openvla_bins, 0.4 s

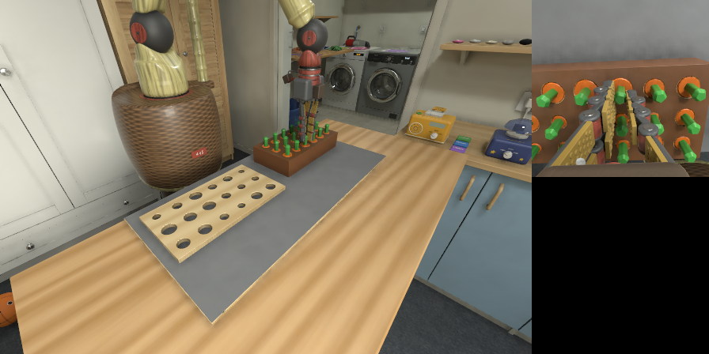R 128 -139 782, 2 83 55, -68 42 -60, 13. Camera 419, -2 -83 -55

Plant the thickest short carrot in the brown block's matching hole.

128 129 129 128 128 128 56
